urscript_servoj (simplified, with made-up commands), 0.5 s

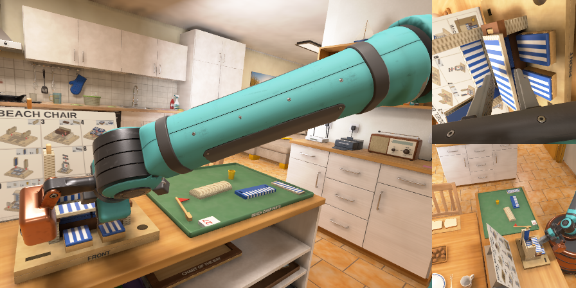R joints -73 -7 122 -62 42 -1, 367 543 906, 73 33 -60, -55 -25 -80, 30. Base. Camera -127 427 1136, 95 -24 -18, -22 -97 9
servoj([-1.2734, -0.1208, 2.1342, -1.0867, 0.7410, -0.0241])
rq_move(186)
set_base([0.000, 0.000, 0.0000])

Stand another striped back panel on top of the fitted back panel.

servoj([-1.2428, -0.0909, 2.1288, -1.1107, 0.7056, -0.0103])
